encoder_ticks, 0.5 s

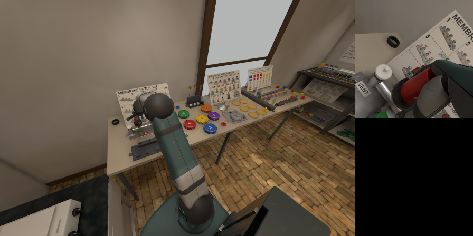R joints 6 36 90 16 -4, 715 -57 98, 1 -4 -100, 100 -6 2, 70, tips 16 4 125, 24 89 125, 6 89 125. Torso joints 549. Base. Head -38 41. Camera 7 121 709, 60 -47 -65, -62 -79 0
2117,2463,3067,2230,2007,70,16,4,125,24,89,125,6,89,125,549,0,0,2048,1615,2512

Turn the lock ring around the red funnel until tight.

2096,2461,3072,2213,1793,70,16,4,125,24,89,125,6,90,125,549,0,0,2048,1615,2512
